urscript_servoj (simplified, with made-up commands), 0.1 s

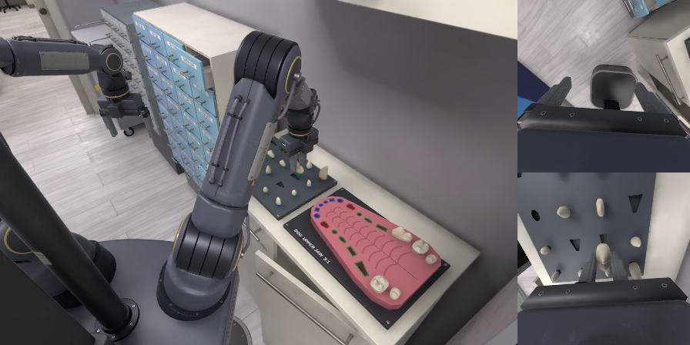R joints 1 27 -23 95 -11 53 -56, 459 -372 847, 0 0 -100, 66 -75 0, 23. L joints -22 24 -5 93 -18 70 25, 456 134 955, 0 0 -100, 0 -100 0, 110. Torso joints 427. Base. Camera -257 -352 1454, 74 11 -66, 11 -99 -4
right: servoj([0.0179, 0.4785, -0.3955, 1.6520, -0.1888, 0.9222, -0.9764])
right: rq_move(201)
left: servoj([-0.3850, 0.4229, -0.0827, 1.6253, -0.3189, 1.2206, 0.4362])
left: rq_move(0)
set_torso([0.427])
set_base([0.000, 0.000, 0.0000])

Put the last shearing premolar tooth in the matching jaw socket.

right: servoj([0.0258, 0.3628, -0.4263, 1.7373, -0.2160, 0.9362, -0.9765])
right: rq_move(254)
set_base([0.000, 0.000, 0.0003])
